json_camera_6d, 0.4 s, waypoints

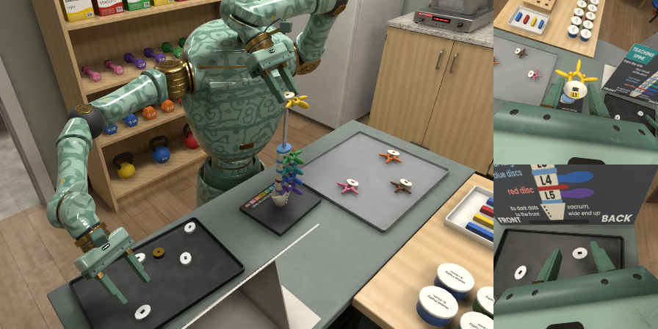R -243 264 783, 58 81 11, -55 48 -68, 55. L 100 -171 898, 50 87 4, -69 42 -59, 42. Base. Camera 1503, -1 -81 -58
{"right": {"position": [-0.243, 0.264, 0.783], "rotation": [0.605, -0.333, -0.723, -0.549, 0.483, -0.682], "gripper": 0.055}, "left": {"position": [0.100, -0.171, 0.898], "rotation": [0.526, -0.268, -0.807, -0.689, 0.422, -0.589], "gripper": 0.042}, "base": [0.000, 0.000, 0.000]}

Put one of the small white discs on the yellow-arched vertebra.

{"right": {"position": [-0.235, 0.300, 0.802], "rotation": [0.601, -0.330, -0.728, -0.556, 0.481, -0.678], "gripper": 0.055}, "left": {"position": [0.101, -0.121, 0.932], "rotation": [0.525, -0.268, -0.807, -0.689, 0.422, -0.589], "gripper": 0.032}, "base": [0.000, 0.000, 0.000]}
